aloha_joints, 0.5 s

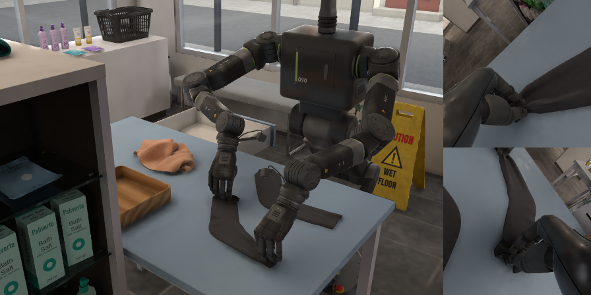R joints 70 25 -84 89 43 -57 46, 544 -17 816, 0 0 -100, 89 45 1, 0, tips 15 39 126, 20 53 126, 4 53 126, -13 47 122, -28 49 109. L joints 67 20 -53 41 49 -51 9, 714 238 816, 1 0 -100, -99 12 0, 0, tips 16 -37 126, 21 -52 126, 4 -51 126, -12 -47 122, -28 -49 110. Torso joints 279. Base. Camera 1556 760 1557, -71 -57 -41, -62 78 0
[1.175, 0.346, -0.929, 0.710, 0.851, -0.892, 0.149, 0.00, 0.016, -0.037, 0.126, 0.021, -0.052, 0.126, 0.004, -0.051, 0.126, -0.012, -0.047, 0.122, -0.028, -0.049, 0.110, 1.220, 0.428, -1.466, 1.552, 0.756, -1.002, 0.800, 0.00, 0.015, 0.039, 0.126, 0.020, 0.053, 0.126, 0.004, 0.053, 0.126, -0.013, 0.047, 0.122, -0.028, 0.049, 0.109, 0.279, 0.000, 0.000, 0.000]

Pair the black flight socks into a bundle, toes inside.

[1.143, 0.515, -0.913, 1.144, 0.776, -1.139, 0.414, 0.00, 0.016, -0.061, 0.118, 0.020, -0.040, 0.122, 0.004, -0.045, 0.123, -0.012, -0.047, 0.122, -0.028, -0.049, 0.109, 1.297, 0.512, -1.414, 1.740, 0.854, -1.124, 0.778, 0.00, 0.017, 0.062, 0.117, 0.020, 0.040, 0.121, 0.004, 0.047, 0.123, -0.013, 0.047, 0.122, -0.027, 0.050, 0.109, 0.279, 0.000, 0.000, 0.000]
